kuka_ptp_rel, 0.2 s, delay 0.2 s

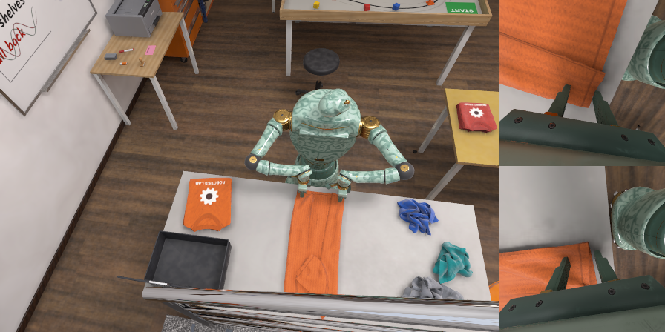R joints 95 30 -100 124 102 -99 37, 399 -83 15, 8 1 -100, -100 0 -8, 46. L joints 103 38 -109 127 102 -91 29, 404 138 18, 7 1 -100, -100 -1 -7, 43. Torso joints 232. Base. Camera 1308 -83 1766, -51 -17 -85, -18 98 -9

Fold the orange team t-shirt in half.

R: PTP_REL {A1 0.07, A2 -0.12, A3 0.00, A4 -0.41, A5 0.20, A6 0.00, A7 0.14}
R: GRIP(37.7)
L: PTP_REL {A1 -0.06, A2 -0.09, A3 0.08, A4 -0.46, A5 0.31, A6 0.06, A7 -0.47}
L: GRIP(38.0)
